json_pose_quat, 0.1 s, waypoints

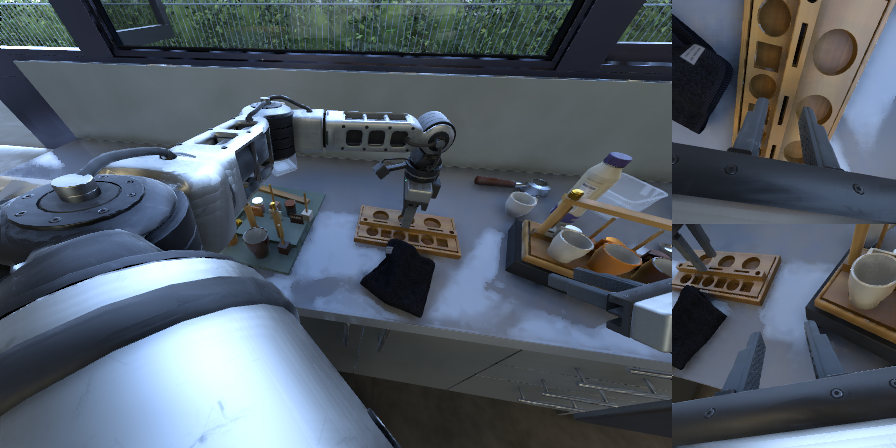R 502 -53 123, 40 71 -58, 87 -49 0, 41. L 494 240 60, -1 1 -100, 82 57 0, 32. Base. Head 48 45. Camera 95 60 439, 48 52 -71, 74 -67 0
{"right": {"position": [0.502, -0.053, 0.123], "rotation": [0.233, -0.765, -0.450, -0.397], "gripper": 0.041}, "left": {"position": [0.494, 0.240, 0.060], "rotation": [0.005, -0.464, -0.886, -0.001], "gripper": 0.032}, "base": [0.000, 0.000, 0.000], "head": [0.831, 0.785]}

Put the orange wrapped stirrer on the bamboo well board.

{"right": {"position": [0.502, -0.053, 0.124], "rotation": [0.234, -0.764, -0.450, -0.398]}, "left": {"position": [0.461, 0.295, 0.097], "rotation": [0.004, -0.459, -0.888, -0.001]}, "head": [0.825, 0.781]}
